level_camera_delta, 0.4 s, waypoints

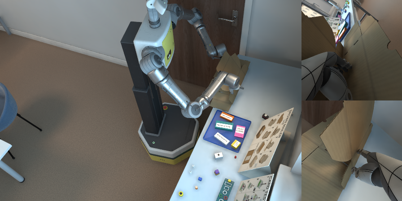R 312 1740 1276, -12 94 -31, 49 33 81, 59, tips 26 88 116, 39 157 101, 6 169 105, -25 160 101. L 338 1793 1508, 42 90 -11, 12 7 99, 104, tips 9 10 133, 25 -113 135, 7 -113 136, -11 -113 132. Base. Camera 2587, -12 79 60, 99 15 0

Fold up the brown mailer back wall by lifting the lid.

R550499466517500495499t500500501i503498502m500501500r500500499 L500505501499500501500t500497501i501500500m500500500r500500500 B500500500
